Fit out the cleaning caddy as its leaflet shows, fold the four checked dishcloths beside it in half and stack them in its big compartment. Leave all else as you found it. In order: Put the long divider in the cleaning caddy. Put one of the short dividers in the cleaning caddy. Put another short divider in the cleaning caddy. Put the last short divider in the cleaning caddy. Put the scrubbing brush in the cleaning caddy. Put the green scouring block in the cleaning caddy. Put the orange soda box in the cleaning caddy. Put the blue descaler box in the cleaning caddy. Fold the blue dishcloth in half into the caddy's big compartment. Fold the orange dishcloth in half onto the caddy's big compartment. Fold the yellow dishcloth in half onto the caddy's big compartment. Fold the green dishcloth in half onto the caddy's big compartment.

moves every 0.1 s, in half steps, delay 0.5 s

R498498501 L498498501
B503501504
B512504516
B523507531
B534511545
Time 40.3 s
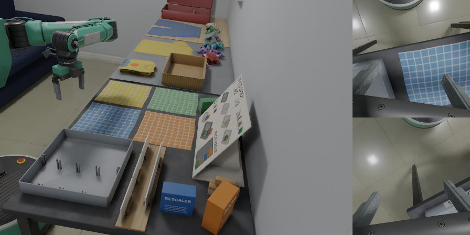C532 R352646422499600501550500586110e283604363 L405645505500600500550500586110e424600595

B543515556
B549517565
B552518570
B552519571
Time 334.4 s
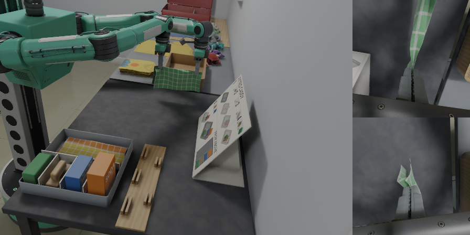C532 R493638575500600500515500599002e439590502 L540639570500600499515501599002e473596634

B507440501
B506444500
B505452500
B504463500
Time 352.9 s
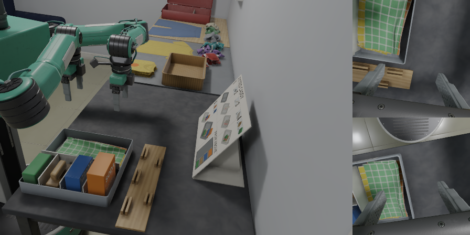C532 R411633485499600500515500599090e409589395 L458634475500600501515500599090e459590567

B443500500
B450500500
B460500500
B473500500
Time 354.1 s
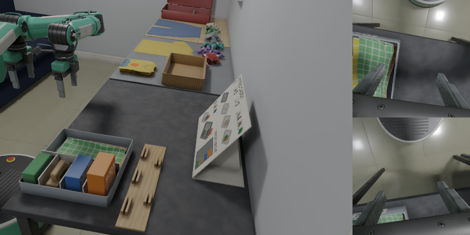C532 R363633498500600500515500599090e362589408 L410634489500600500515500599090e412591580

hold
hold
hold
hold
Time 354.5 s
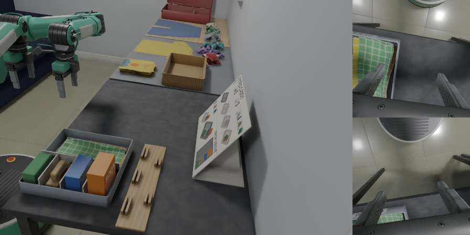C532 R362633499500600500515500599090e362589408 L409634489500600500515500599090e412591580

hold
hold
hold
hold
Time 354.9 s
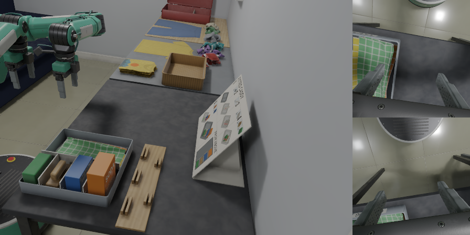C532 R363633498500600500515500599090e362589408 L410634489500600500515500599090e412591580

hold
hold
hold
hold
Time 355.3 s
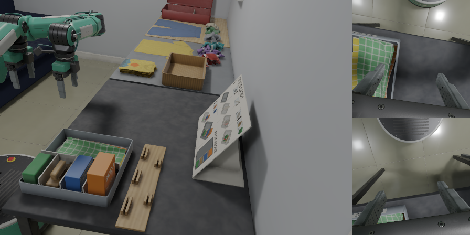C532 R363633498500600500515500599090e362589408 L410634489500600500515500599090e412591580

hold
hold
hold
hold
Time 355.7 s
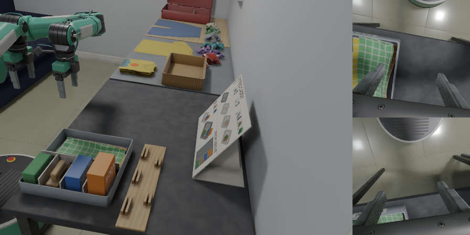C532 R363633498500600500515500599090e362589408 L410634489500600500515500599090e412591580

done
